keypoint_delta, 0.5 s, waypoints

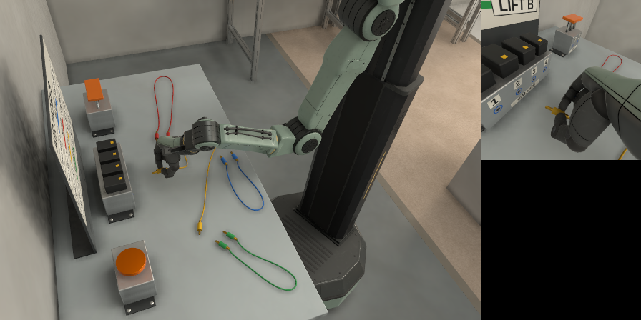R -192 962 821, -27 94 -20, -51 4 86, 0, tips 22 41 129, 24 67 131, 8 54 76, -14 52 68. Base. Camera 1013, 4 74 67, 100 -5 0

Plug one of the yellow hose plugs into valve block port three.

R451513522487500516495499520t501511495i502489493m500499501r500500500 B500500500
